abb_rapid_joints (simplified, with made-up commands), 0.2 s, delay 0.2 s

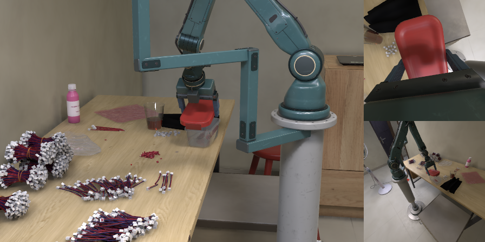R joints -37 35 131 31 11 -98, 351 90 413, 30 -40 -87, -79 -61 1, 97. Camera -1041 1143 891, 78 -55 -28, -58 -82 -1
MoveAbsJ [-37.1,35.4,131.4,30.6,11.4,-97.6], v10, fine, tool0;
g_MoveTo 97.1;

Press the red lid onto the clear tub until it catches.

MoveAbsJ [-34.2,36.0,130.8,31.3,9.4,-99.6], v60, fine, tool0;
g_MoveTo 87.1;
